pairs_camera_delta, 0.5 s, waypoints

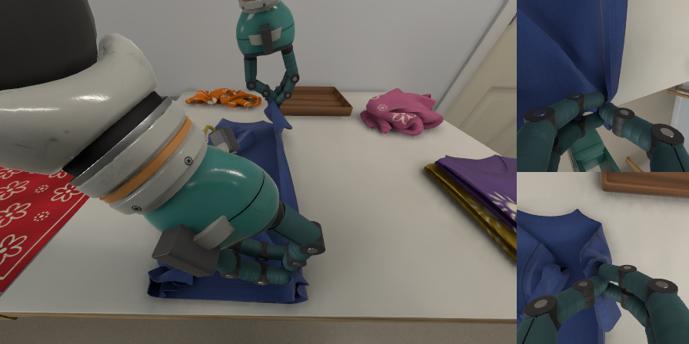R 34 -157 378, 21 52 83, 98 -16 -14, 0, tips 0 -4 142, 12 4 144, -12 7 145. L 28 92 189, 54 63 57, 84 -34 -42, 0, tips 0 5 141, 12 -7 144, -12 -5 144. Base. Head 0 42. Camera 1049, 0 -74 -67

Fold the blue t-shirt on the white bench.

R: position x=-44 y=+16 z=+16 rotation rx=+0.4 ry=-3.2 rz=-13.4 thumb thumb_x=+0 thumb_y=+19 thumb_z=-11 index index_x=+0 index_y=-16 index_z=-9 middle middle_x=+0 middle_y=-19 middle_z=-9 | L: position x=-14 y=+5 z=+3 rotation rx=+0.0 ry=+7.2 rz=-7.6 thumb thumb_x=+0 thumb_y=-18 thumb_z=-10 index index_x=+0 index_y=+16 index_z=-8 middle middle_x=+0 middle_y=+13 middle_z=-6 | base forward=+0 left=+0 turn_left=+0.0 | head pan=-0.1 tilt=+0.1
